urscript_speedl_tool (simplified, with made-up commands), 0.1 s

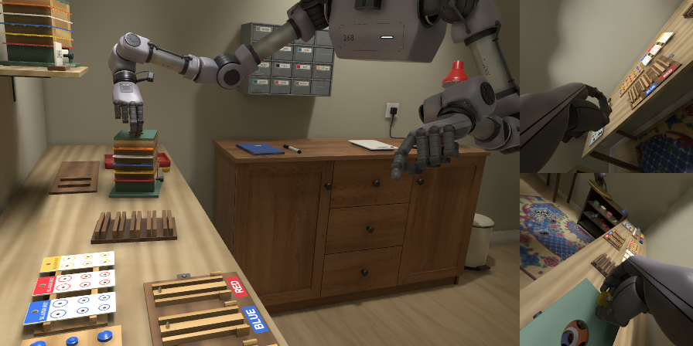R -348 202 1170, 1 100 0, 42 0 -91, 24, tips 15 27 125, 22 65 126, 5 66 125, -11 40 65, -27 38 59. L 284 176 646, -10 85 -51, 83 36 44, 0, tips 32 -78 94, 26 -110 121, 5 -40 64, -11 -38 59, -27 -36 54. Base. Camera 396, 1 26 97, 100 -5 0

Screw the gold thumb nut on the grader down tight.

right: speedl(in_tool([-0.004, 0.001, 0.003, 0.04, -0.03, 1.47]), a=5)
right: rq_move(233)
right: set_thumb([0.003, 0.016, -0.002])
right: set_index([0.000, 0.000, 0.000])
right: set_middle([0.000, -0.009, -0.002])
right: set_ring([0.000, 0.000, 0.000])
right: set_little([0.000, 0.000, 0.000])
left: speedl(in_tool([0.000, 0.000, 0.000, 0.00, 0.00, 0.00]), a=5)
left: rq_move(255)
left: set_thumb([0.000, 0.000, 0.000])
left: set_index([0.000, 0.000, 0.000])
left: set_middle([0.000, 0.000, 0.000])
left: set_ring([0.000, 0.000, 0.000])
left: set_little([0.000, 0.000, 0.000])
set_base([0.000, 0.000, 0.00])
